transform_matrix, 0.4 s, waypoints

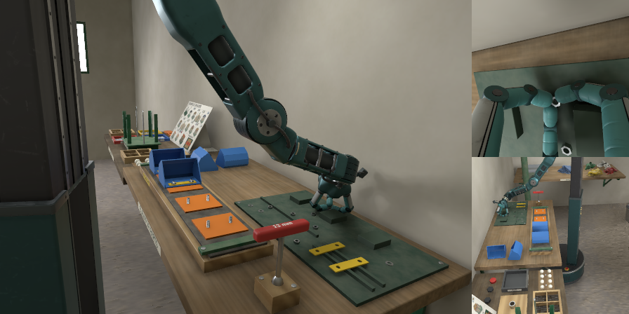R 573 230 862, 18 41 -89, -36 -82 -45, 9, tips 0 -6 135, 14 8 136, -14 8 136. Base. Camera 107 -558 1242, 20 95 -26, 98 -19 4
matrix: 0.917 -0.356 0.180 0.573 -0.399 -0.821 0.409 0.230 0.002 -0.447 -0.894 0.862; gripper: 0.009; thumb: 0.000 -0.006 0.135; index: 0.014 0.008 0.136; middle: -0.014 0.008 0.136
base: 0.000 0.000 0.000

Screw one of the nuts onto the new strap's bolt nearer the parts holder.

matrix: 0.929 -0.328 0.172 0.564 -0.370 -0.823 0.431 0.228 0.001 -0.464 -0.886 0.883; gripper: 0.000; index: 0.011 0.006 0.134; middle: -0.011 0.006 0.134
